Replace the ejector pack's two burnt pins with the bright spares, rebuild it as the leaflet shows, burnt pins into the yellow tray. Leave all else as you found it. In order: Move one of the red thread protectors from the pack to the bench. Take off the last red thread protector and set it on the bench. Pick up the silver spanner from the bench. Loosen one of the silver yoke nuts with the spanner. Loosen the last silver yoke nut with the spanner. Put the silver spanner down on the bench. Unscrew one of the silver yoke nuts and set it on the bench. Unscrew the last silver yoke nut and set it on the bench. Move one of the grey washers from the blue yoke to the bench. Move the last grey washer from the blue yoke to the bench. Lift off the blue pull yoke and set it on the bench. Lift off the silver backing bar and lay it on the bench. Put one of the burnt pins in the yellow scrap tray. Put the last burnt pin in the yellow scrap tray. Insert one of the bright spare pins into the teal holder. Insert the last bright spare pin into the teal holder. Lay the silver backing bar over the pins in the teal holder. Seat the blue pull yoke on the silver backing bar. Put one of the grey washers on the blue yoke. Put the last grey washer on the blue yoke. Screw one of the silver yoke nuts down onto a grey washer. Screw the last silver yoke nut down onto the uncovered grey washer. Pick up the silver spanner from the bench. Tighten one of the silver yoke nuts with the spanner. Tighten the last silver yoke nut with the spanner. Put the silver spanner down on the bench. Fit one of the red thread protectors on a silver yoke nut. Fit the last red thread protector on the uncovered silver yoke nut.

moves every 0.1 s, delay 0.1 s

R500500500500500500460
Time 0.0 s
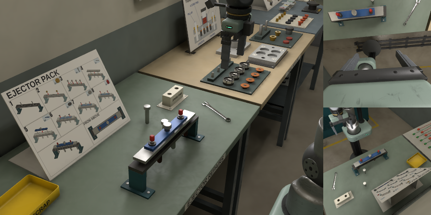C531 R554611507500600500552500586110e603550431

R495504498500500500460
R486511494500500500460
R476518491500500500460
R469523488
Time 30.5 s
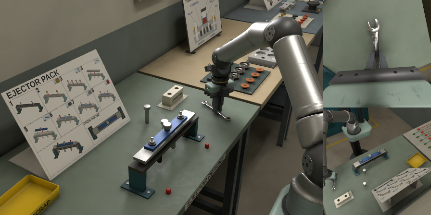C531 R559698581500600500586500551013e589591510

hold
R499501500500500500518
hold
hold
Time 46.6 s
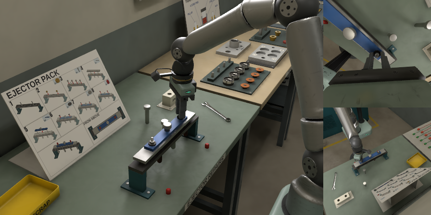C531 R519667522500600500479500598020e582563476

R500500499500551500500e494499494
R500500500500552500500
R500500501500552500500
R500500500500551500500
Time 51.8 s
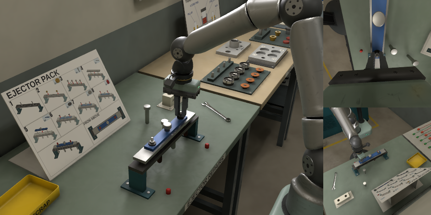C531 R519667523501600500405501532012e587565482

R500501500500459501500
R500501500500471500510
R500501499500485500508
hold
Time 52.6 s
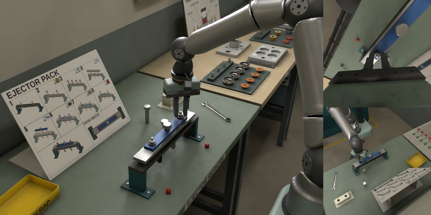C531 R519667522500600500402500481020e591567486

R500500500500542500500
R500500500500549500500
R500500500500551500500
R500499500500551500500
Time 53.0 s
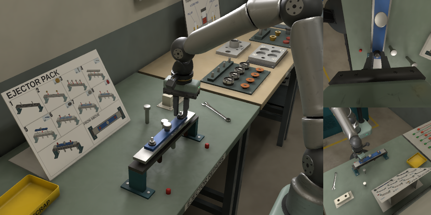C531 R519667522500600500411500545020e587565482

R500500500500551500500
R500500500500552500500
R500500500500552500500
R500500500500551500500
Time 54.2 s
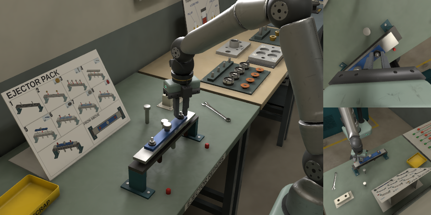C531 R519667522500600500595500530020e576562470

R500500500500552500500
R500500500500551500500
R500500500500551500500
R500500500500552500500e495500495
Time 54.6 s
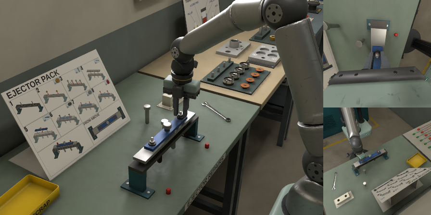C531 R519667522500600500588500453020e572562467

R500500500500552500500
R500500501500551500500
R499500500500551500500
R500500500500550500500
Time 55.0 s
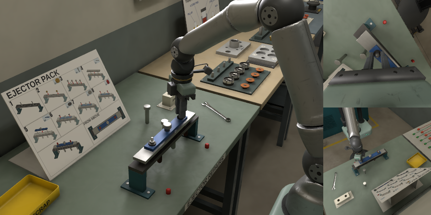C531 R519667522500600500528500404020e570562464

R500500500500541500500
R500500500500529500500
R500500500500515500500
hold
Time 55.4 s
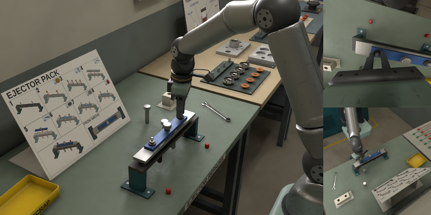C531 R519667523500600500474500404020e567562462

hold
R500500500500500500487
hold
hold
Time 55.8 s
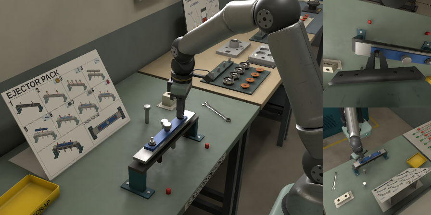C531 R519667522500600500472499404013e567562461

hold
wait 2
R500500500500484500500
R500500500500468500500
R500500500500458500500
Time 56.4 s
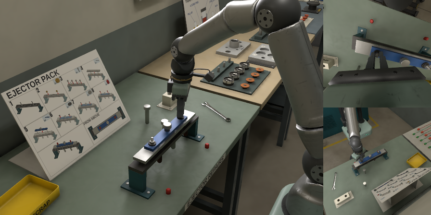C531 R519667522500600500489500401013e567562462

R500500500500452500500
R500500500500449500500
R500500500500448500500e510499509
R500500500500449500500
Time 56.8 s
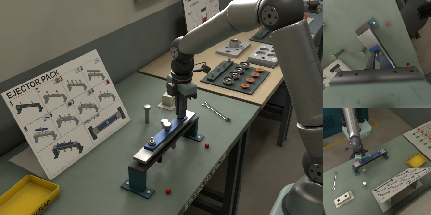C531 R519667522500600500559500419013e570562464

R500500500500449500500
R500500501500448500500
R500500501500448500500
R500500501500449500500
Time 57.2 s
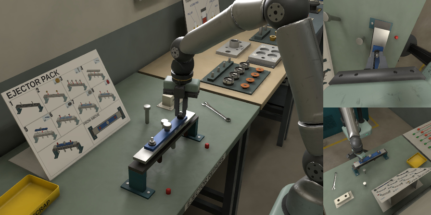C531 R519667522500600500599500485013e573561468

R500500501500449500500
R500500501500448500500
R499500501500448500500
R499500501500449500500
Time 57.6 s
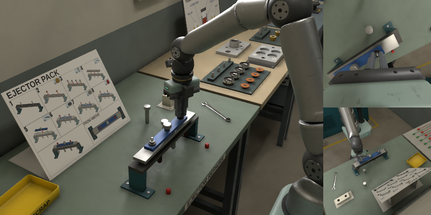C531 R519667522500600500580500560013e576562470

R499500501500449500500e510502510
R499500500500448500500
R499500500500448500500
R499500500500448500500
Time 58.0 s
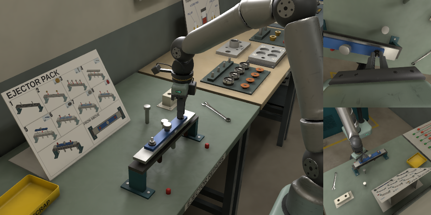C531 R519667522500600500513499599012e580562474

R499500500499449500500
R499500500499449500500
R499500500500448501500
R499500500500448501500
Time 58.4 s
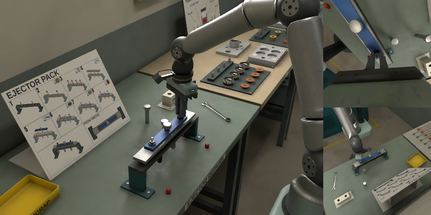C531 R519667522500600500439500579012e584563478

R499500500500449500500
R499500500500449500500e512506514
R499500499499450500500
R500500499499459500500
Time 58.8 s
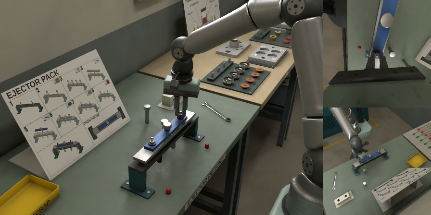C531 R519667523500600500401500513012e588565483

R500500499500471500510
R500500499500485500508
hold
hold
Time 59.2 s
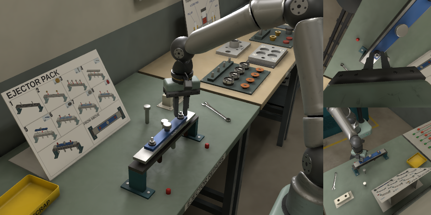C531 R519667522500600500403500476020e591567486

R500501501500503500500
R500501501500515500500
R500500500500530500500
R500499499500542500500
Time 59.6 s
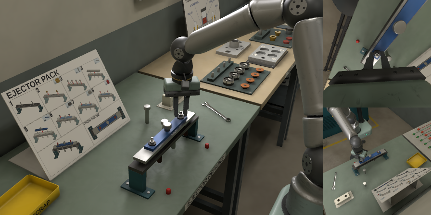C531 R519667523500600500400500492020e590567486

R500499500500549500500
R500500500500551500500
R500500500500551500500
R500500500500551500500
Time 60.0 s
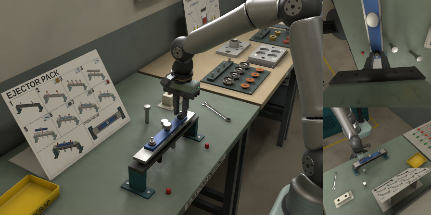C531 R519667522500600500421500561020e586564481

R500500500501552500500
R500500500501552500500
R500500500500551500500
R500500500500551500500
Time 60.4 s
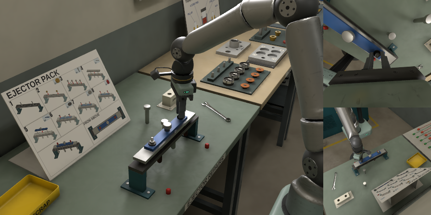C531 R519667522500600500489500599020e582563476

R500500500500552500500e494499494
R500500500500551500500
R500500501500551500500
R500500500500552500500
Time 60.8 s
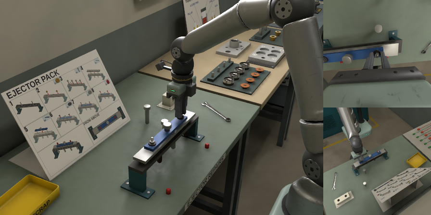C531 R519667523500600500562500578020e579562472

R500500500500552500500
R500500500500551500500
R500499500500551500500
R500499500500552500500
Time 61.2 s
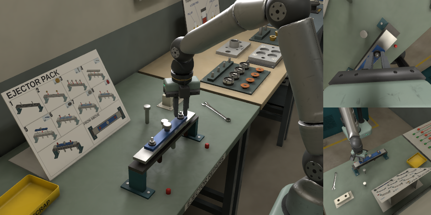C531 R519667522500600500599500510020e575562469

R500500500500552500500
R500500500500551500500
R500500500500551500500
R500500500500552500500e496500495
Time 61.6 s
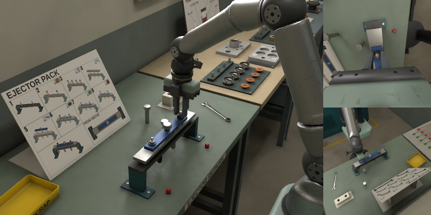C531 R519667523500600499577500436020e572562466

R500500500501552500500
R500500500501552500500
R499500499500549500500
R500500500500540500500
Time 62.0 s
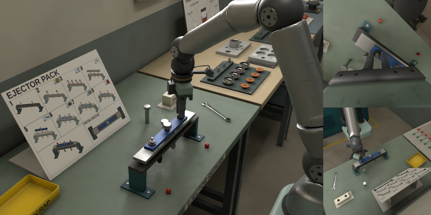C531 R519667522500600500509500400020e569562463

R500500500500529500500
R500500500500515500500
R500500500500505500500
hold
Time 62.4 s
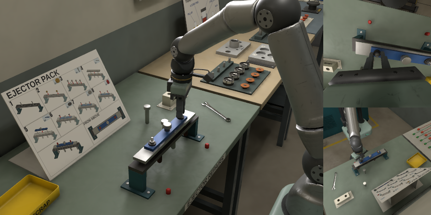C531 R519667522500600500472500404020e567562461

R500500500500500500487
hold
hold
hold
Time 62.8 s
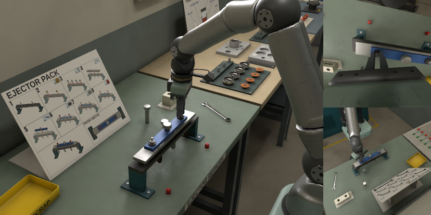C531 R519667522500600500472500404013e567562461

hold
hold
R500500500500484500500
R500500500500468500500
R500500500500459500500
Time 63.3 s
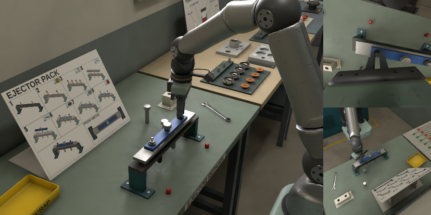C531 R519667522500600500482500402013e567562462

R500500500500453500500
R500500500500450500500
R500500500500449500500
R500500500500449500500e509499509
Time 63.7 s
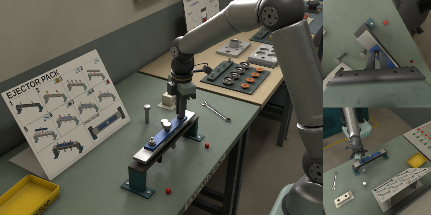C531 R519667522500600500549500413013e570562464

R500500500500449500500
R500500500499449500500
R500500500500450500500
R500499501500450500500
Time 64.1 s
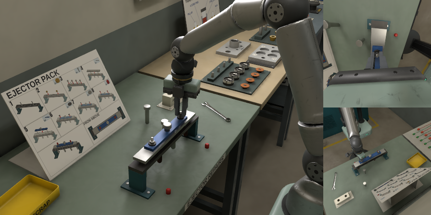C531 R519667522500600500596500473013e574561467

R500499501500449500500
R500499501500449500500
R500499500500449500500
R499499500500450500500
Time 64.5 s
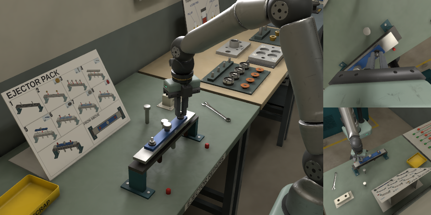C531 R519667522500600500588500548013e576562470

R499499500500450500500
R499499500500449500500e510502510
R499499500500449500500
R499499500500450500500
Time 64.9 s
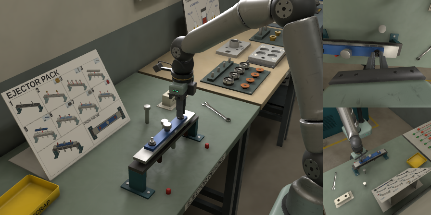C531 R519667522501600500529500596012e580562474

R499499500500450500500
R499499500499449501500
R499499500499451501500
R499499500500460500500
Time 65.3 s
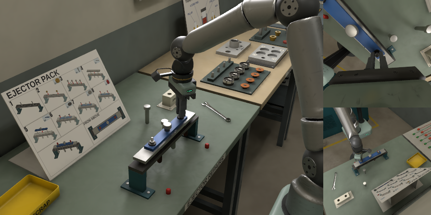C531 R519667522500600500453500588012e584563477

R500500500500471500500
R500500500500485500500
hold
hold
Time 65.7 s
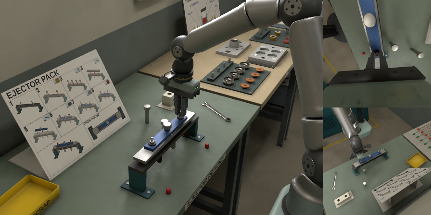C531 R519666523500600500419500559012e586564480

hold
R500492500
R501484499
R505484497500506500500
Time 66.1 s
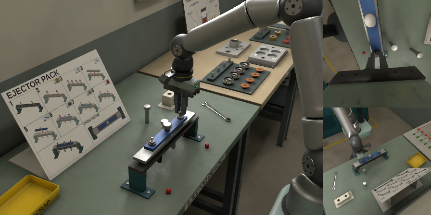C531 R519664522500600500419500559012e586564479

R510490495500513500500
R514498492500523500500
R517506490500530500500
R517513490500533500500
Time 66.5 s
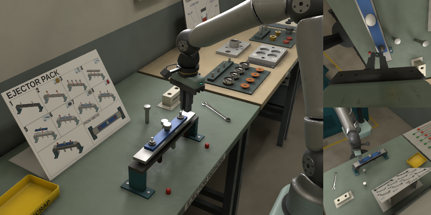C531 R524661520500600500438500578012e588560473

R516516490500534500500
R516520491500534500500
R515523491500534500500
R514528492500534500500
